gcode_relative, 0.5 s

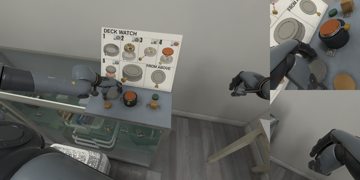R 586 -213 181, 22 1 -98, 97 8 22, 8, tips 17 34 123, 25 59 124, 6 59 125, -14 59 121. L 496 314 16, 1 -1 -100, -86 51 -1, 76, tips 16 0 124, 28 -93 125, 6 -92 124, -13 -40 66. Base. Head 22 50. Camera 121 29 590, 60 24 -77, 37 -93 0

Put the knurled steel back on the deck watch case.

T1 G91 G1 X0.0 Y0.0 Z0.0 A0.0 B0.0 C0.0 S8.8
T2 G91 G1 X0.9 Y1.3 Z0.9 A0.0 B0.0 C0.0 S65.9
T2 M100 (thumb) -0.3 -2.8 -0.5
T2 M100 (index) 0.4 5.5 -0.3
T2 M100 (middle) 0.0 5.2 -0.5
